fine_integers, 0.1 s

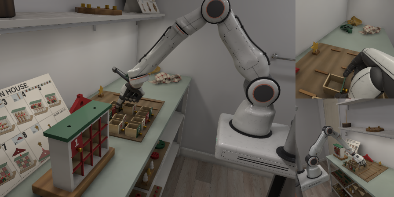R 709 -106 917, 47 0 -88, 2 -100 1, 33, tips 21 29 176, 21 104 178, 9 62 105, -14 57 94, -30 55 85. Base. Camera 232 948 1427, 27 -88 -38, -94 -32 7
70937,-10610,91723,30464,385,7591,3269,2111,2901,17642,2107,10427,17800,911,6174,10548,-1432,5716,9353,-3021,5527,8456,0,0,0

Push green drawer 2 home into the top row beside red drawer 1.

70936,-10604,91728,30463,382,7594,2853,2111,3401,17643,2107,9927,17800,903,6167,10520,-1441,5713,9343,-2988,5527,8435,3,0,1
